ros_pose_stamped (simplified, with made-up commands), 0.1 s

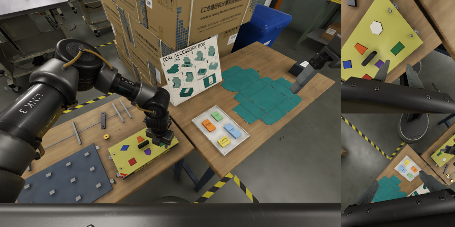R 383 -362 484, 0 0 -100, 0 100 0, 110. L 418 45 84, 0 0 -100, -39 -92 0, 45. Base. Head 0 54. Camera 123 1 741, 58 0 -81, 0 -100 0
right_pose: {position: {x: 0.3832, y: -0.3616, z: 0.4844}, orientation: {x: 0.000, y: -1.000, z: 0.000, w: 0.000}}
right_gripper: {position: 0.1100}
left_pose: {position: {x: 0.4181, y: 0.0446, z: 0.0837}, orientation: {x: 0.980, y: -0.200, z: 0.000, w: 0.000}}
left_gripper: {position: 0.0448}
base: {forward: 0.0000, left: 0.0000, turn_left: 0.000}
head: {pan: -0.001, tilt: 0.949}

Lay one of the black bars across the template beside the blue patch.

right_pose: {position: {x: 0.3829, y: -0.3627, z: 0.4842}, orientation: {x: 0.000, y: -1.000, z: 0.000, w: 0.000}}
left_pose: {position: {x: 0.4182, y: 0.0455, z: 0.0836}, orientation: {x: 0.980, y: -0.200, z: 0.000, w: 0.000}}
